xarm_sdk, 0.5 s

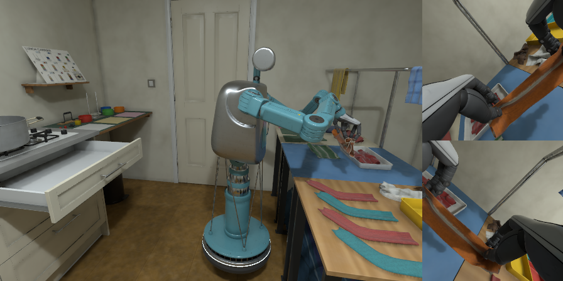R 561 -88 998, 10 0 -99, 99 0 10, 1, tips 13 35 125, 21 49 125, 3 52 126. L 561 90 996, 10 0 -99, -99 0 -10, 1, tips 16 -37 125, 23 -52 125, 4 -53 126. Base. Camera 182 -1331 1322, -25 92 -29, 96 26 0
right.set_servo_cartesian([561.2, -87.6, 998.0, 174.0, -0.2, 90.1])
right.set_gripper_position(5)
right.move_thumb(13.1, 34.8, 124.9)
right.move_index(21.2, 48.8, 125.1)
right.move_middle(3.3, 51.9, 125.5)
left.set_servo_cartesian([561.0, 89.8, 996.5, -174.0, -0.1, -90.0])
left.set_gripper_position(6)
left.move_thumb(15.8, -36.9, 124.6)
left.move_index(22.7, -52.1, 124.7)
left.move_middle(3.7, -53.2, 125.6)
base.move(0.0, 0.0, 0.0)

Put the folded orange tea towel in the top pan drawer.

right.set_servo_cartesian([560.9, -88.7, 997.8, 174.0, -0.2, 90.1])
right.set_gripper_position(0)
right.move_thumb(17.6, 58.7, 115.7)
right.move_index(19.2, 33.7, 118.5)
right.move_middle(4.7, 44.3, 122.0)
left.set_servo_cartesian([560.8, 89.0, 996.9, -174.0, -0.1, -90.0])
left.set_gripper_position(0)
left.move_thumb(17.3, -59.2, 115.9)
left.move_index(20.4, -40.2, 119.3)
left.move_middle(4.4, -46.5, 122.3)
base.move(-0.3, -25.3, -12.9)
